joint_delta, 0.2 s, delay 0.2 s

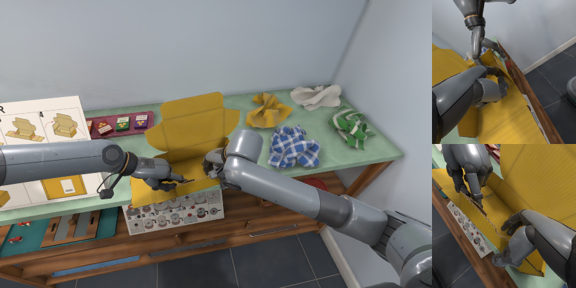R joints 21 42 -44 123 29 -76 40, 488 -83 844, -13 0 -99, 92 39 -12, 60, tips 17 9 124, 27 85 125, 6 84 124, -16 86 121. L joints 78 66 -99 113 123 -24 -52, 486 77 836, 1 -13 -99, -9 99 -13, 0, tips 35 -77 94, 30 -113 118, 6 -40 65, -13 -38 59. Torso joints 641. Base. Camera 126 -15 1396, 67 -13 -73, -19 -98 0

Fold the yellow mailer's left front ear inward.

R503497498488514499495506t500500500i500499500m500512502r500500500 L496500505493504496496500t500500500i500502502m500500500r500500500
